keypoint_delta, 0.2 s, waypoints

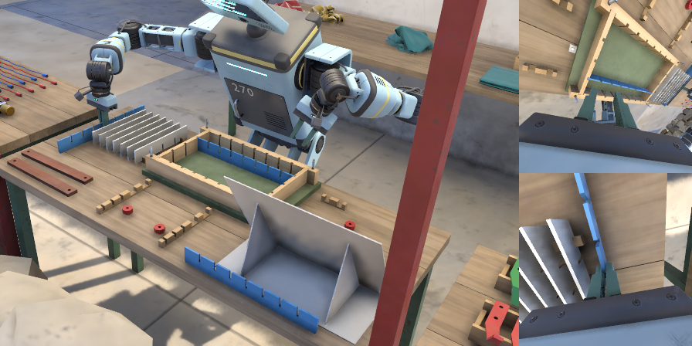R -523 942 1879, 0 100 0, -81 0 58, 4. L 159 752 1474, -35 90 25, -83 -43 35, 30. Base. Camera 960, 3 51 86, 100 -5 0

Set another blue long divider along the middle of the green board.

R500493500496501503504501497 L500500500 B500500500
